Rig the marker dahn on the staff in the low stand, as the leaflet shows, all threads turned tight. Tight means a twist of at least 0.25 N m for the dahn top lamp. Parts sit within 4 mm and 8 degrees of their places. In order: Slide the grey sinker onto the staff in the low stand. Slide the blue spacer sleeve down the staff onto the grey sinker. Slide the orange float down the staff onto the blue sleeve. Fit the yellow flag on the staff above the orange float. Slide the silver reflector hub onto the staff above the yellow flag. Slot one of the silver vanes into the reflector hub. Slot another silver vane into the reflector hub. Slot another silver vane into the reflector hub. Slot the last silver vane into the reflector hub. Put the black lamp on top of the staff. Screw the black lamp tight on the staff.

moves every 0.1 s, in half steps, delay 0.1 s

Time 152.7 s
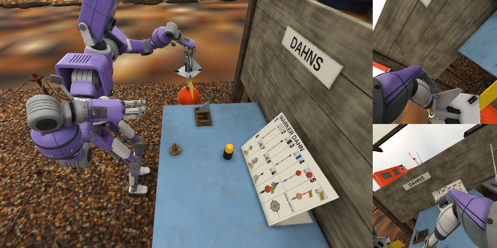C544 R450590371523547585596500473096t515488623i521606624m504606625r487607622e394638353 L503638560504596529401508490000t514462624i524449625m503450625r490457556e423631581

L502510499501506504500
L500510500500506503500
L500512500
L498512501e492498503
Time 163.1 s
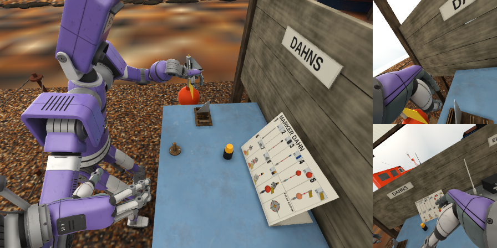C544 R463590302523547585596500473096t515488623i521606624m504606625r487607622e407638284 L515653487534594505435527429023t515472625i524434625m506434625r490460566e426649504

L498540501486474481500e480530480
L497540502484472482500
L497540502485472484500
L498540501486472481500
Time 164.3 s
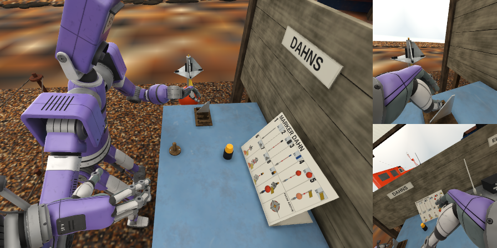C544 R463590302523547585596500473096t515488623i521606624m504606625r487607622e407638284 L515677488566575507498512401023t515472625i524434625m506434625r490460566e416668484

L500522500492484489500
L499514498495490494500
L498508501498494497500
hold
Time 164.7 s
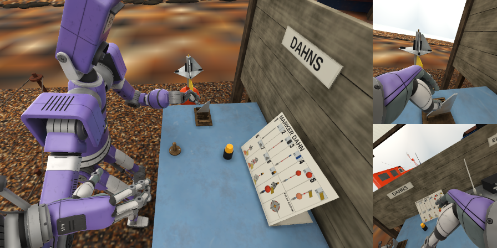C544 R463590302523547585596500473096t515488623i521606624m504606625r487607622e407638284 L515682488570571510509506401023t515472625i524434625m506434625r490460566e415670480

hold
hold
L508508501
L517518502
L525530504
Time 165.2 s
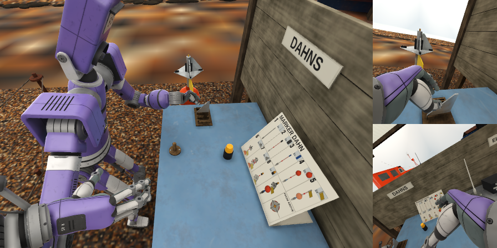C544 R463590302523547585596500473096t515488623i521606624m504606625r487607622e407638284 L516683489570570511510505401023t515472625i524434625m506434625r490460566e416671480

L531534504
L534536505
L531532504
L525526504e517496500
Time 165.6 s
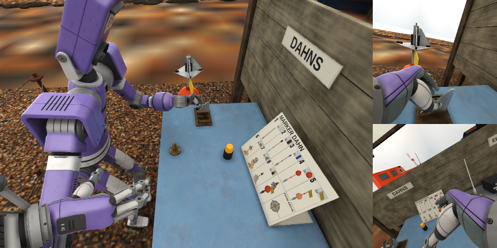C544 R463590302523547585596500473096t515488623i521606624m504606625r487607622e407638284 L523690490570571511510505401023t515472625i524434625m506434625r490460566e420671477

L518518504
L510510503
L503504500
hold
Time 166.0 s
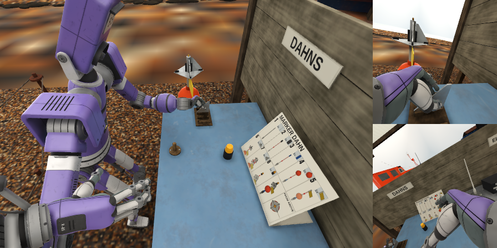C544 R463590302523547585596500473096t515488623i521606624m504606625r487607622e407638284 L526693490570570511510506401023t515472625i524434625m506434625r490460566e422670477

Lt500496500i500503500m500503500
Lt500494500i500505500m500505500
Lt500494500i500505500m500505500
Lt500495500i500505500m500505500
Lt500495500i500505500m500505500
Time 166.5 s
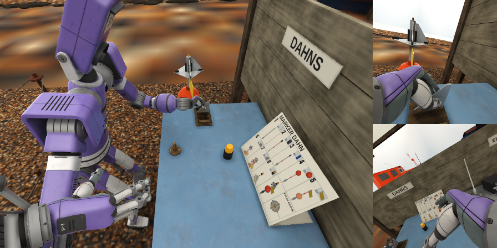C544 R463590302523547585596500473096t515488623i521606624m504606625r487607622e407638284 L526693490570570511510505401012t515466625i524439625m506439626r490460566e422670477

Lt500495500i500505500m500505500
Lt500495500i500506500m500506500
Lt500495500i500506500m500506500
Lt500498499i500502499m500501499
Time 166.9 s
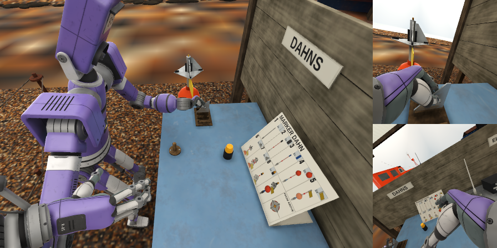C544 R463590302523547585596500473096t515488623i521606624m504606625r487607622e407638284 L526693490570570511510505401001t515461625i524445626m506445626r490460566e422670477

Lt501491496i499503498m500503497r500500499
Lt502483493i498506497m500506496r500500497
Lt502480491i498508496m499509495
Lt502482492i498509496r500500497
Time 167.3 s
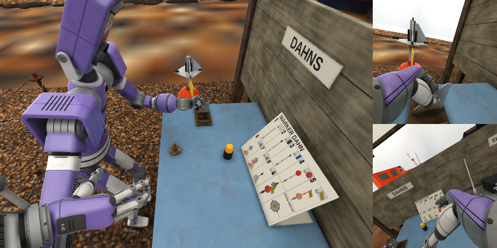C544 R463590302523547585596500473096t515488623i521606624m504606625r487607622e407638284 L526693490570570511510505401000t515459624i524446625m506446625r490460564e422670477

L500496500t502482493r500500497
L499484498
L499468498r500500497
L499450498
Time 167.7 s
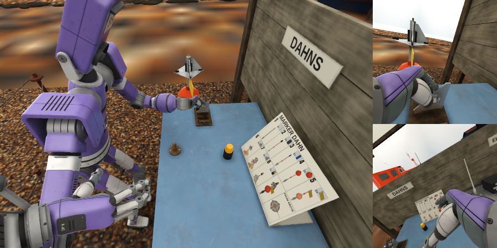C544 R463590302523547585596500473096t515488623i521606624m504606625r487607622e407638284 L526691490570570511510505401000t515459624i524446625m505446625r490460561e422670478

L499434498r500499497
L492418503e515488516
L486408511e514484525
L462420529r500499498e491486534
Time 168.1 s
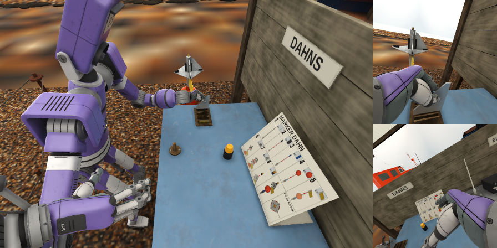C544 R463590302523547585596500473096t515488623i521606624m504606625r487607622e407638284 L525676490570570511510506401000t515459624i524446625m505446625r490459558e425668481

L438434544500498500500e464488542
L423446555e447488547
L421450559500498500500e440484547
L422454563e437482547
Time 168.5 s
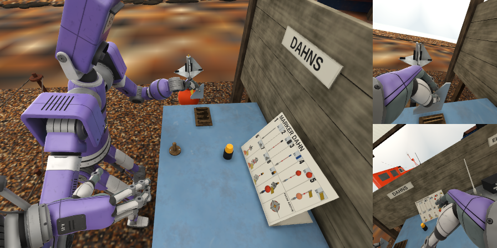C544 R463590302523547585596500473096t515488623i521606624m504606625r487607622e407638284 L514664498570570511510505401000t515459624i524446625m505446625r490458556e418666488

L429452565500498500500e441478544
L433454570500496500500e443476540
L433452575
L437456577501496502500
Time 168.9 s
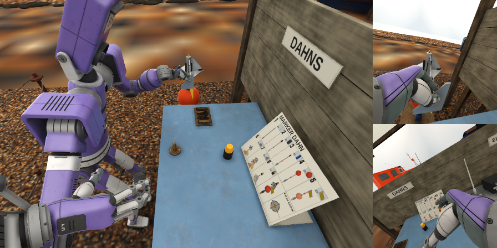C544 R463590302523547585596500473096t515488623i521606624m504606625r487607622e407638284 L496652514570570512512505401000t515459624i524446625m505446625r490458556e402660499

L443456580
L449456585500496500500e460478520
L454458589e467478520
L461458594500496500500e479478518
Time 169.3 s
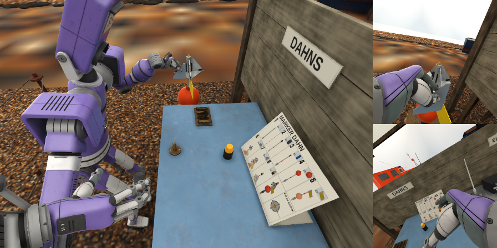C544 R463590302523547585596500473096t515488623i521606624m504606625r487607622e407638284 L485643532570570513514505401000t515459624i524446625m505446625r490458556e393656503

L467460597500496500500e490478520
L478462601502494499500e501474524
L489468603
L507476600503496500500
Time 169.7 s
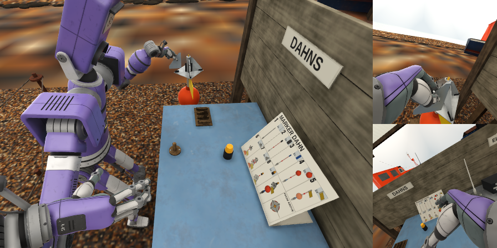C544 R463590302523547585596500473096t515488623i521606624m504606625r487607622e407638284 L479636550569570515516505401000t515459624i524446625m505446625r490458556e392652506

L520486590501496502500
L526504568
L529520546
L525530524502498499500e508496504
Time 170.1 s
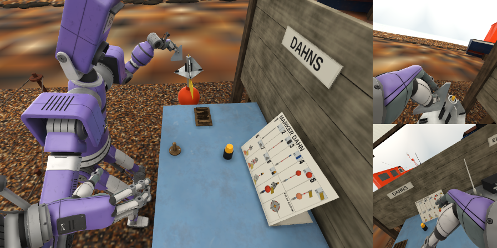C544 R463590302523547585596500473096t515488623i521606624m504606625r487607622e407638284 L483634570569571516518505402000t515459624i524446625m505446625r490458556e398645512

L519526508
L511518502
L504506499
hold
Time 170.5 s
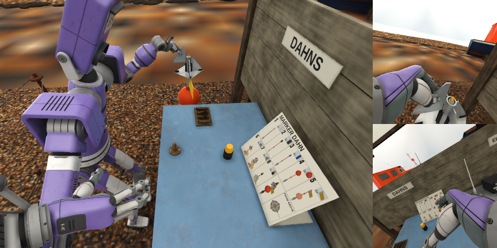C544 R463590302523547585596500473096t515488623i521606624m504606625r487607622e407638284 L486638572569570517518506402000t515459624i524446625m505446625r490458556e398645512

hold
L503504500503500500500
L504508499
L507510500504500499500
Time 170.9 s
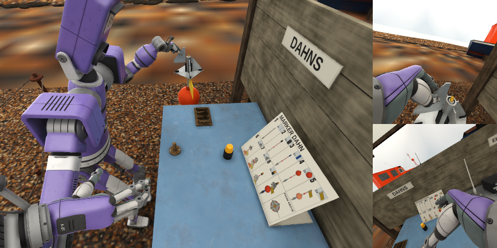C544 R463590302523547585596500473096t515488623i521606624m504606625r487607622e407638284 L487639572569570518519507402000t515459624i524446625m505446625r490458556e398646512

L507510500504500499500t501483493i498510496r500499500
L504510499
L500512500
L500512500
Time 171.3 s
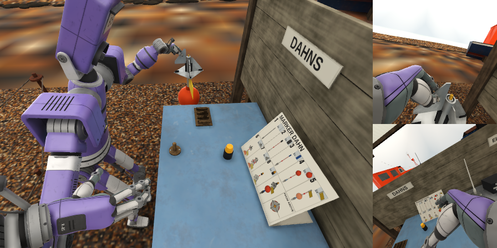C544 R463590302523547585596500473096t515488623i521606624m504606625r487607622e407638284 L487641572569570519519509402000t515459624i524446625m505446625r490457556e398647511

L500512500
hold
hold
L500500500
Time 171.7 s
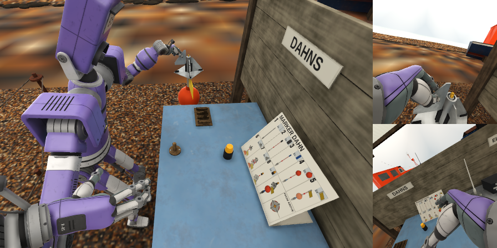C544 R463590302523547585596500473096t515488623i521606624m504606625r487607622e407638284 L487643572569570519519509402000t515459624i524446625m505446625r490457556e398648510

hold
L500502500
L500512500
L500526500
L501536502
L503540500
